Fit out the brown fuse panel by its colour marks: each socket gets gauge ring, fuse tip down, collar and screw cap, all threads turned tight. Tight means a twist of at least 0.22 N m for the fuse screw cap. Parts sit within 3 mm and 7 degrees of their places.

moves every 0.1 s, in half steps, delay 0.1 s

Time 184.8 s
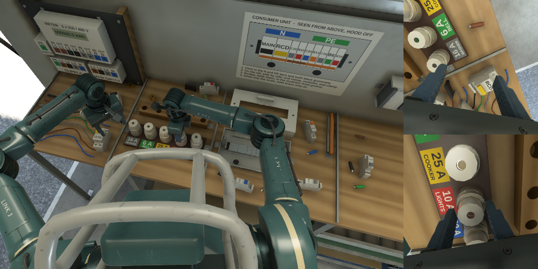C559 R478723378500600500508500600044e544660345 L421699372500600500419500442070e379640310

R500498500502392499500
R500500500499390498500
R500500500499390498500
R500500500500390500500
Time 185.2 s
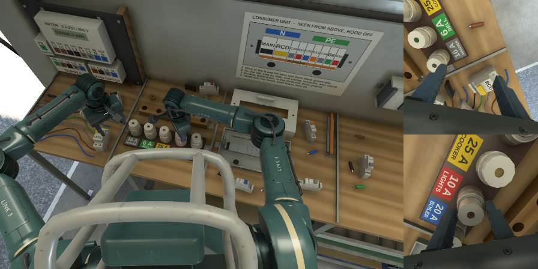C559 R478723379500600500444500583044e544659345 L421699372500600500419500442070e379640310

R500500500500390500500
R500500500500390500500
R500500500502392499500
R500500500502390499500
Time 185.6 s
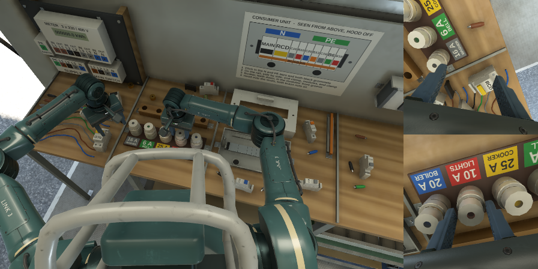C559 R478723378500600500400500509044e544658345 L421699372500600500419500442070e379640310

R500500500499390498500
R500500500499390498500
R500500500500390500500
R500500500500390500500
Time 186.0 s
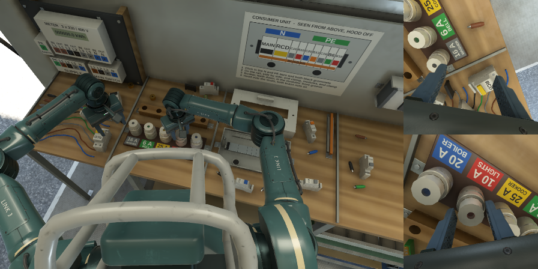C559 R478723378500600500418500443044e544657345 L421699372500600500419500442070e379640310

R500500500500390500500
R500500500500390500500
R500500500499392498500
R500500500500392497500
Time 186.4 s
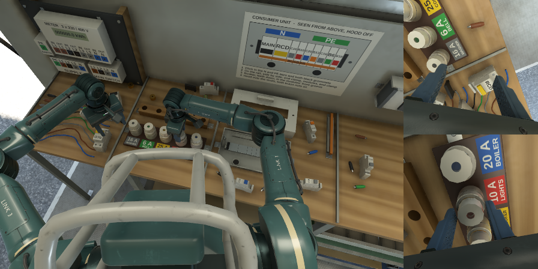C559 R478723379500600500482500402044e544657345 L421699372500600500419500442070e379640310

R500500500502390499500
R500500500500390500500
R501500502500390500500
R500500500499390498500
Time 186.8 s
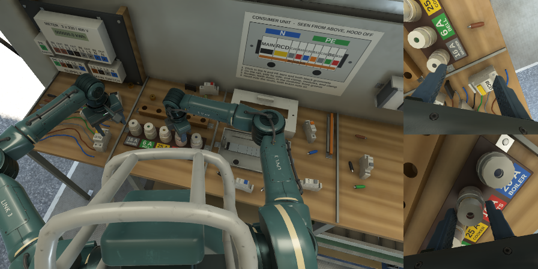C559 R478723379500600500557500418044e544656345 L421699372500600500419500442070e379640310

R500500500499390498500
R500500500500390500500
R500500500500390500500
R500500500500394500500
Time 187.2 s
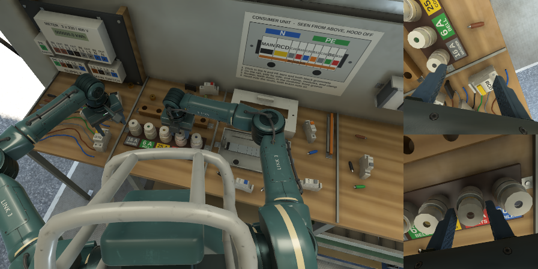C559 R478723379500600500600500492044e544655345 L421699372500600500419500442070e379640310

R500500500499410498500
R500500500499432498460
R500500500500458500460
R500500500500480500460
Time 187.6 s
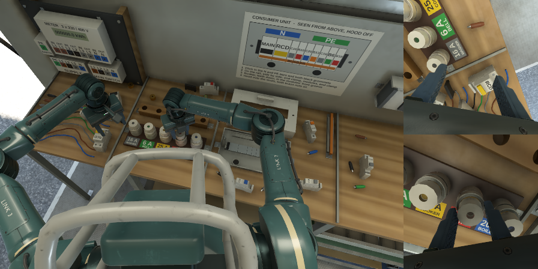C559 R478723379500600499592500540035e544655345 L421699372500600500419500442070e379640310

hold
hold
R500500500500540500500
R500500500500582500500
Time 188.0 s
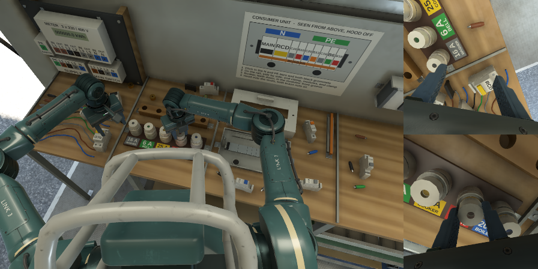C559 R478723379500600499593500536034e544655345 L421699372500600500419500442070e379640310

R500500500500602500500
R500500500501602502500
R500500500501602502500
R500500500501602502500
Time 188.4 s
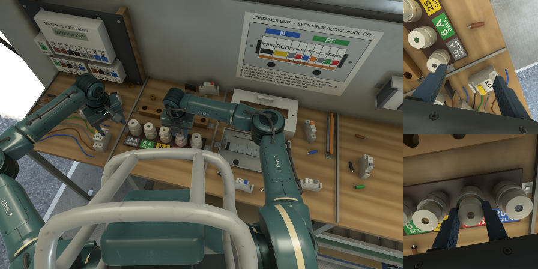C559 R478723379500600499596500473034e544656345 L421699372500600500419500442070e379640310

R500500500501602502500
R500500500501604502500
R500500500501604502500
R500500500501602502500
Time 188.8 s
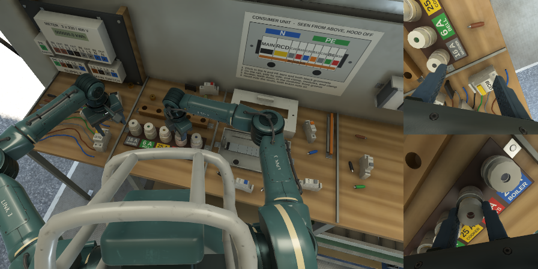C559 R478723379500600499545499411034e544657345 L421699372500600500419500442070e379640310

R500500500501602502500
R500500500501602502500
R500500500503602500500
R500500500503602500500e503494500
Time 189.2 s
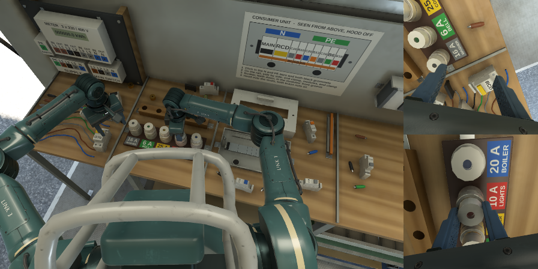C559 R478723379500600499483499401034e544657345 L421699372500600500419500442070e379640310

R500500500503604500500
R500500500503600500500
R500500500503584500500
R500500500502564499500
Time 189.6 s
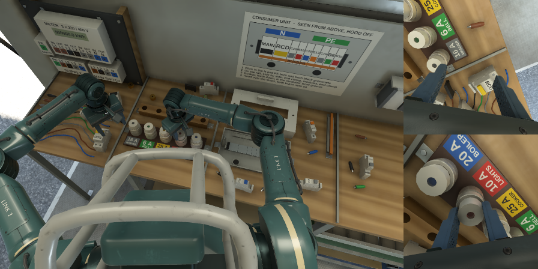C559 R478724379500600499423499437034e544657345 L421699372500600500419500442070e379640310

R500500500500536500500
hold
hold
R500500500500506500510
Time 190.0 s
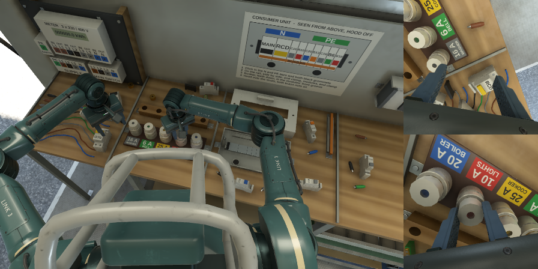C559 R478724379500600500411500454034e544657345 L421699372500600500419500442070e379640310

hold
hold
hold
R500496500
R500482500
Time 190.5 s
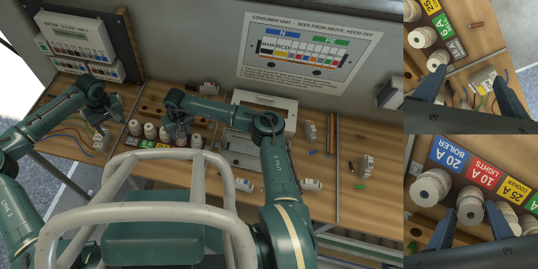C559 R478724379500600500410500456044e544657345 L421699372500600500419500442070e379640310

R502460499
R502434499
R505416496500500500526
R519422479
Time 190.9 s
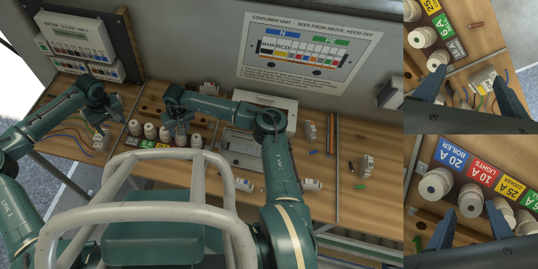C559 R478716378500600500410500456044e545654346 L421699372500600500419500442070e379640310

R537438463
R553456444
R558470438
R551482446500500500500
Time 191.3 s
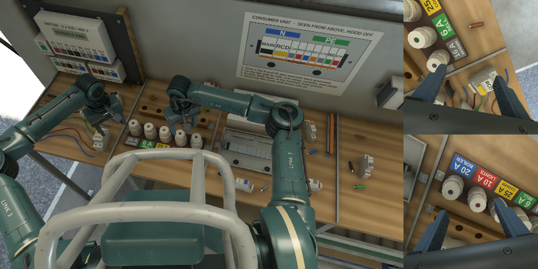C559 R486701370500600500410500456070e559646344 L421699372500600500419500442070e379640310

R537490463
R519496479
hold
hold
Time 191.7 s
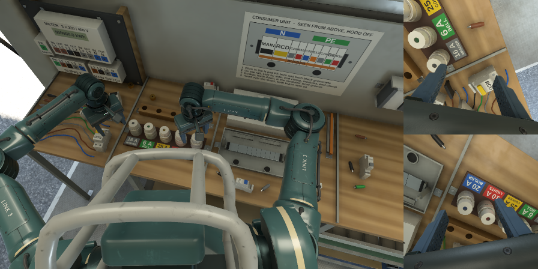C559 R493699363499600500410499456070e565646343 L421699372500600500419500442070e379640310

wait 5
R498500501
hold
hold
hold
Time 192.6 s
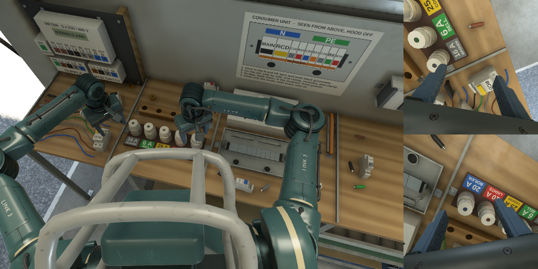C559 R492699363500600500410499456070e565646343 L421699372500600500419500442070e379640310

hold
hold
hold
hold
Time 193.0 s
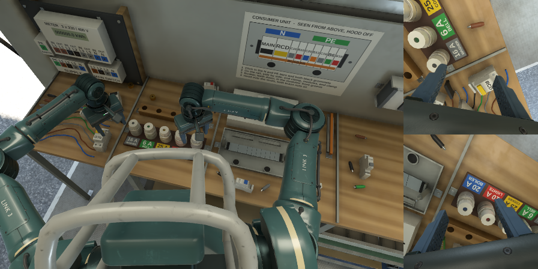C559 R492699363499600500410499456070e565646343 L421699372500600500419500442070e379640310

hold
hold
hold
hold
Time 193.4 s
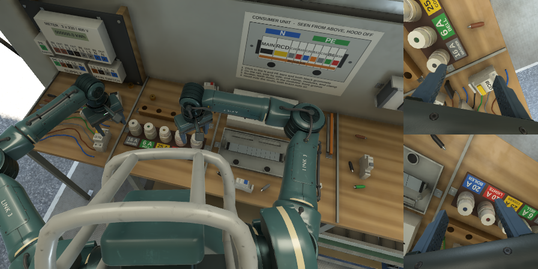C559 R492699363499600500410499456070e565646343 L421699372500600500419500442070e379640310

done
